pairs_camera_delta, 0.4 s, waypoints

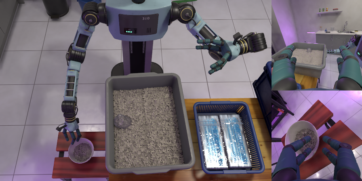R -371 286 1428, -3 90 44, -76 -31 57, 29, tips 19 -23 131, 19 23 131, -19 23 131, -19 -23 131. L 282 -138 982, -96 26 -6, -25 -82 51, 112, tips 19 66 131, 19 -66 131, -19 -66 131, -19 66 131. Camera 1921, 0 -50 -87

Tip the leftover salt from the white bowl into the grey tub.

R: position x=+0 y=+32 z=+25 rotation rx=-0.1 ry=-0.1 rz=+0.1 grip=-12 thumb thumb_x=+0 thumb_y=+4 thumb_z=+0 index index_x=+0 index_y=-5 index_z=+0 middle middle_x=+0 middle_y=-5 middle_z=+0 ring ring_x=+0 ring_y=+5 ring_z=+0 | L: position x=+0 y=+0 z=+0
